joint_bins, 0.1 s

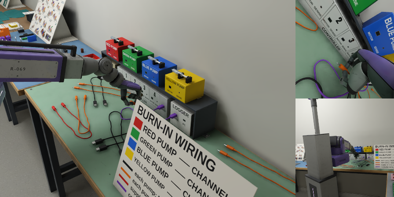R joints -25 73 52 -27 -38 13, 630 217 850, 12 -29 -95, 92 38 0, 0, tips 17 40 104, 19 60 103, 7 32 70, -8 29 64, -17 31 57. Torso joints 704. Base. Camera 483 -861 1530, 16 84 -51, 98 -20 -1

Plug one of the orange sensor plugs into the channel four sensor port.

119 126 133 118 123 146 0 128 128 128 128 128 128 128 128 128 128 128 128 128 128 128 128 128 128 128
